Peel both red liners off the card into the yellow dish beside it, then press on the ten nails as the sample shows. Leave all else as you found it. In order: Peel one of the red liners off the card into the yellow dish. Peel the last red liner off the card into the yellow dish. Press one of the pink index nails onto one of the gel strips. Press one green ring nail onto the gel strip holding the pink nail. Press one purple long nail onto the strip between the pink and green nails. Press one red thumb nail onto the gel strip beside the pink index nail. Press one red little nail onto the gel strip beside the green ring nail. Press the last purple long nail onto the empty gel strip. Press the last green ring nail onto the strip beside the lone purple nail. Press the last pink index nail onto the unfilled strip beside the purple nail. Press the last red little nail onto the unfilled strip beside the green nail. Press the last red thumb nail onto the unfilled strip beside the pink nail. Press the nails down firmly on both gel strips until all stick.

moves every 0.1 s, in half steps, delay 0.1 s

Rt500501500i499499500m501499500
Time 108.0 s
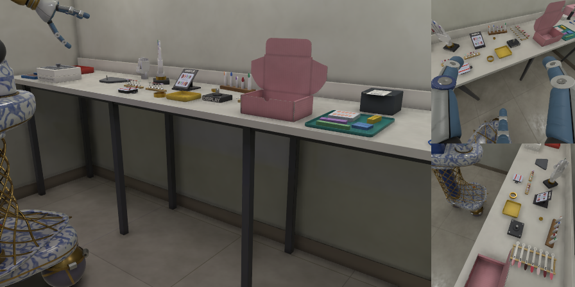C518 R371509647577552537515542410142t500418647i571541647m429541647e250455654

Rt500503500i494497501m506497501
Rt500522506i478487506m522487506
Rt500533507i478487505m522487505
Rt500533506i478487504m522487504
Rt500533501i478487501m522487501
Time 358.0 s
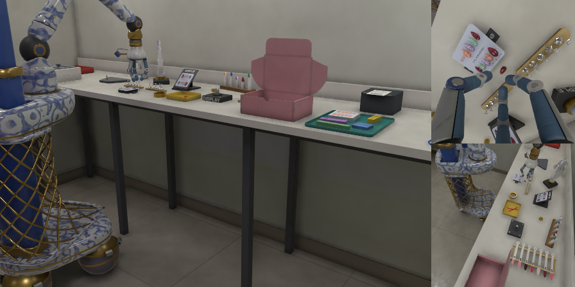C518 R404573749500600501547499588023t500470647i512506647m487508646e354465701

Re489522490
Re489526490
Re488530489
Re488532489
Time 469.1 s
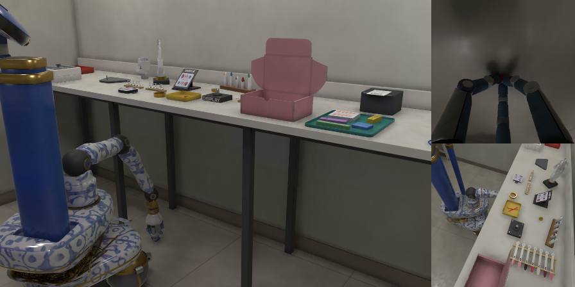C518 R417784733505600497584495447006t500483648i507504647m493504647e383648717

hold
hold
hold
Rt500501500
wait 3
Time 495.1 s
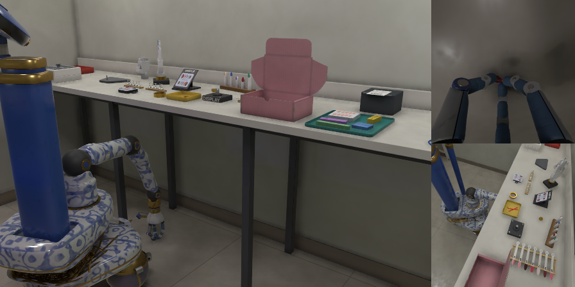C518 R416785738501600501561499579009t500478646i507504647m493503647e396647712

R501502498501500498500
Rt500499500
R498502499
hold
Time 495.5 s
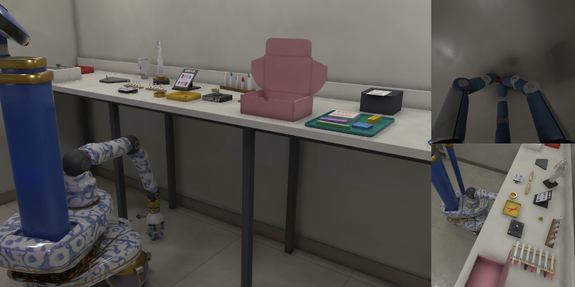C518 R416784738501600502561498579010t500478646i507504647m493503647e396647712

hold
Rt500499500
hold
hold
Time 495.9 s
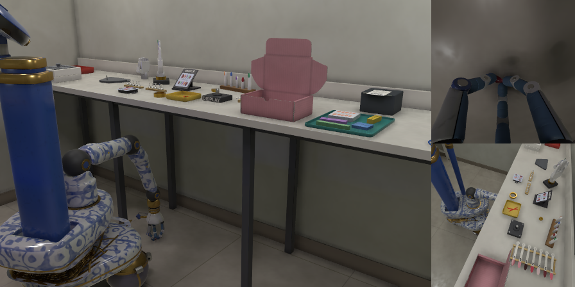C518 R416785738501600502561498579009t500478646i507504647m493503647e396647712

hold
Rt500499501
Rt500500501
Rt500501501
R499502497t500500501
hold
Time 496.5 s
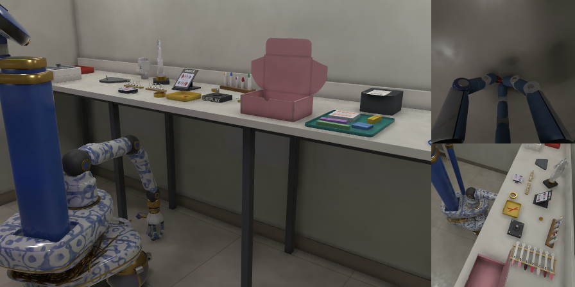C518 R416785738501600501561498579009t500479646i507504647m493503647e396647712

Rt500498501
Rt500498500
hold
hold
Rt500497501
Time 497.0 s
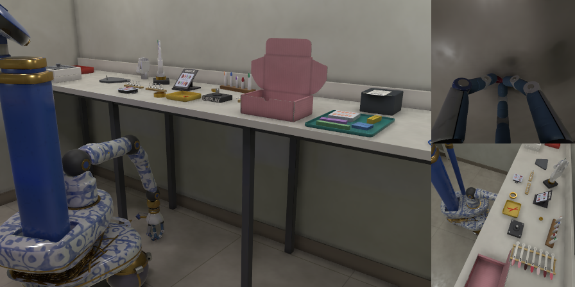C518 R416785738501600501561498579009t500479646i507504647m493503647e396647712

hold
hold
R500500500
R500498500499500502500
R502498501t500499501
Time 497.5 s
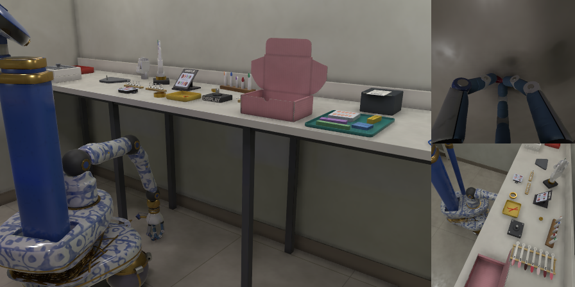C518 R416785738501600501561498579010t500478646i507504647m493503647e396647712

R502498501497500501500
R502496501497500501500t500501500
hold
R502496501499500502500
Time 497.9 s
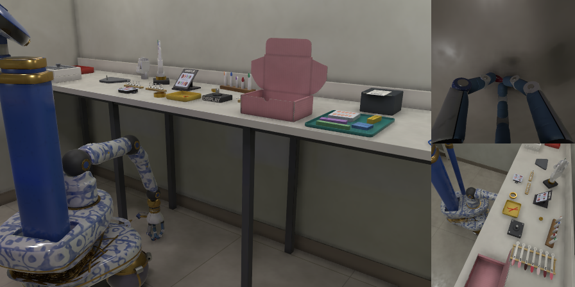C518 R416784738500600500561500579010t500477647i507504647m493503647e396647712

hold
R499498502499500502500
hold
hold
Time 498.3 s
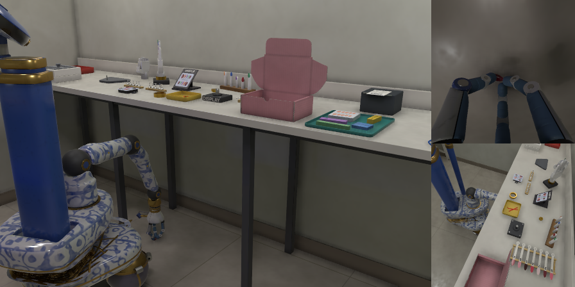C518 R416784738499600499561501579010t500477647i507504647m493503647e396647712

hold
hold
Ri501501500m499502500
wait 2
Ri501501500m499501500
hold
Rm499501500
Ri501500500
Rm499501500
Ri501500500
Ri501501500
Rm499500500
Ri501501500
Rt500501501
Ri501500500m499501500
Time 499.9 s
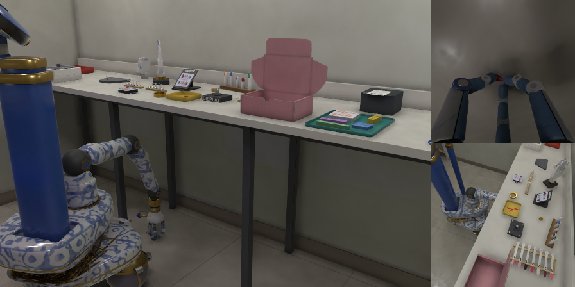C518 R416784738499600499561501579015t500478648i511506647m490506646e396647712

hold
Rt500502500i501501500
Rt500502500m499501500
Rt500502500i501501500
Rt500502500
Rt500503499i501500500m499500500
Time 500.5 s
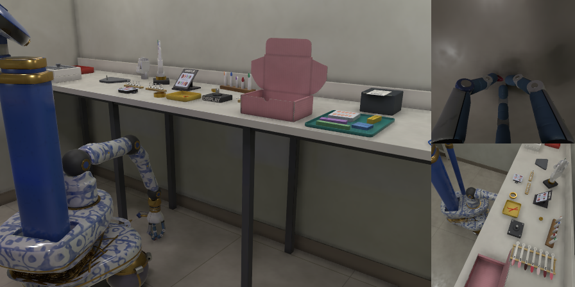C518 R416784738499600499561501579015t500480648i511507647m489507646e396647712

Rt500503499
Rt500503499i501500500m499500500
hold
Ri501501500m499501500
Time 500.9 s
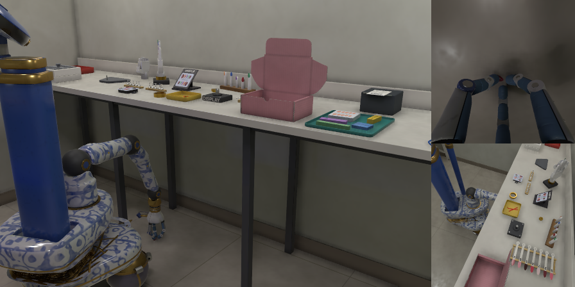C518 R416784738499600499561501579014t500484647i513508647m487508646e396647712

hold
Ri501501500m499501500
hold
Ri501501500m499501500
hold
Ri501500500m499500500
Ri501500500m499500500
hold
Ri501501500m499501500
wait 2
R501500498i501501500m499500500
R499500497m499500500
R497500496i501500500
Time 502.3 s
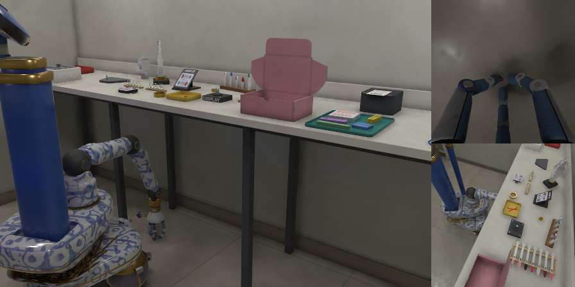C518 R416784738499600499561501579018t500484647i515509647m485509646e396647712

R496500495i501500500m499501500
hold
R497500496i501501500m499501500
R497500496m499501500
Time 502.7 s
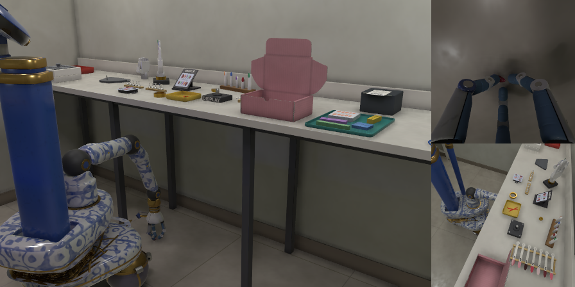C518 R416784737499600499561501579019t500484647i516509647m484509647e396646712

R497500496m499501500
Ri501500500m498501500
Ri501500500
Rm499500500
